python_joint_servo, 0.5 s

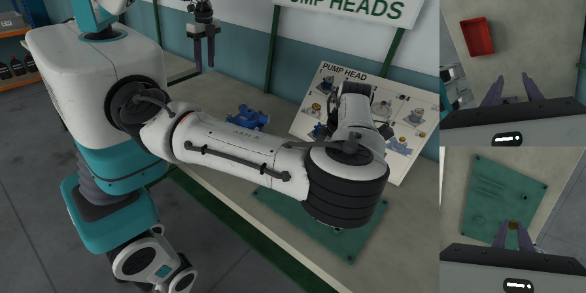R joints 111 74 -116 105 -86 84 -80, 419 -408 109, 1 -1 -100, -94 -33 -1, 25. L joints 118 40 -111 92 -69 88 -35, 488 215 219, 0 0 -100, 99 12 0, 52. Torso joints 373. Base. Camera -102 -614 625, 49 61 -63, 78 -62 1
right.servo_j([1.945, 1.298, -2.018, 1.835, -1.506, 1.458, -1.400])
right.gripper.move(0.025)
left.servo_j([2.068, 0.700, -1.932, 1.614, -1.200, 1.528, -0.616])
left.gripper.move(0.052)
torso.move(0.373)
base.move(0.000, 0.000, 0.000)

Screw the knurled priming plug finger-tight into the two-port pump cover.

right.servo_j([2.005, 1.060, -1.953, 1.913, -1.373, 1.504, -1.859])
right.gripper.move(0.000)
